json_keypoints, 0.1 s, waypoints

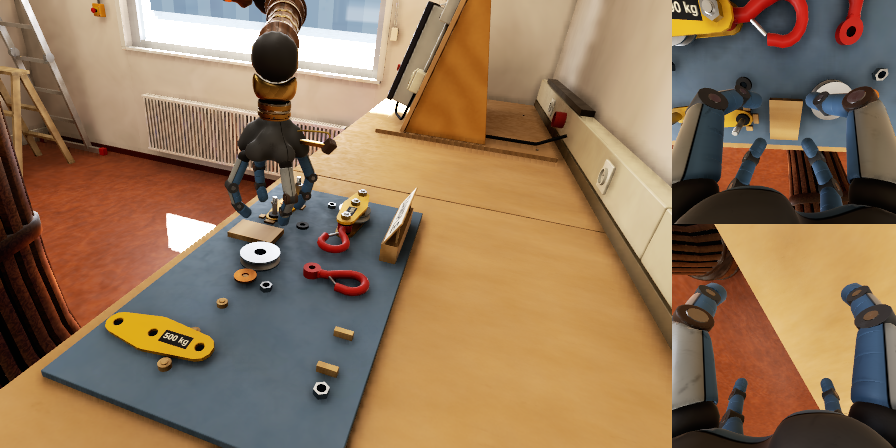R 353 -670 1252, 1 -1 -100, 17 -99 1, 195, tips 0 -110 179, 109 0 179, 0 109 179, -109 0 179. L 560 129 1050, -1 1 -100, 61 -79 -1, 90, tips 0 55 179, 55 0 179, 0 -55 179, -55 0 179. Base. Camera 770 -603 1416, -9 88 -47, 99 15 8
{"right": {"points": [351.9, -669.4, 1372.0, 334.4, -564.1, 1251.1, 371.4, -776.3, 1252.9], "thumb": [0.0, -109.6, 178.9], "index": [109.4, 0.0, 179.0], "middle": [0.0, 109.4, 179.0], "ring": [-109.4, 0.0, 179.0]}, "left": {"points": [561.0, 127.3, 1170.4, 593.5, 85.3, 1049.6, 526.1, 172.0, 1051.2], "thumb": [0.0, 54.8, 178.9], "index": [54.5, -0.2, 178.5], "middle": [0.1, -54.6, 178.7], "ring": [-54.7, 0.0, 178.8]}, "base": [0.0, 0.0, 0.000]}

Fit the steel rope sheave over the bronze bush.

{"right": {"points": [352.1, -669.5, 1371.9, 334.7, -564.2, 1251.0, 371.7, -776.4, 1252.7]}, "left": {"points": [561.6, 79.7, 1163.8, 594.6, 37.2, 1043.2, 526.9, 123.8, 1044.3], "thumb": [0.0, 54.6, 179.0], "index": [55.2, -0.2, 178.5], "middle": [0.2, -54.7, 178.7], "ring": [-54.8, 0.0, 178.7]}, "base": [-0.1, 0.5, 0.000]}
